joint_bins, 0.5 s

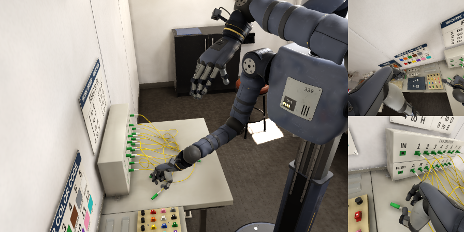R joints 1 12 -11 98 -25 -72 98, 525 -296 939, 42 13 -90, 30 -95 0, 8, tips 17 31 107, 18 63 107, 7 44 74, -10 40 66, -21 39 60. L joints 128 5 -83 94 92 -97 88, 433 -85 1471, 0 0 -100, -100 0 0, 96, tips 15 12 123, 21 -106 124, 4 -106 125, -13 -107 122, -28 -104 102. Torso joints 912. Base. Camera 863 419 1787, -44 -73 -53, -84 54 -5

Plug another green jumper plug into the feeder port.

143 134 113 98 129 139 148 21 128 128 128 128 128 128 128 128 128 128 128 128 128 128 128 128 128 128 128 128 128 128 255 128 128 128 128 128 128 128 128 128 128 128 128 128 128 128 128 128 128 128
